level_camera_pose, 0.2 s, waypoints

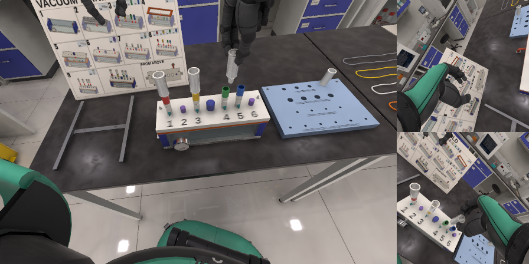R 61 175 296, -1 100 1, -26 -2 97, 16, tips 15 31 124, 24 63 125, 6 61 125, -10 42 58, -22 41 52. L -210 146 434, 0 100 0, -60 0 -80, 36, tips 15 -21 124, 24 -72 125, 7 -73 125, -10 -40 66, -22 -39 59. Base. Head 17 46. Camera 1233, -4 83 56, 100 5 0
R515544324499600501474498597016t500500500i500500500m500500500r500500500l500500500 L448536359500600500440500420036t500500500i500500500m500500500r500500500l500500500 B500500500 E500500

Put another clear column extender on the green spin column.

R513545323498600501474498596001t500507498i500497499m500496498
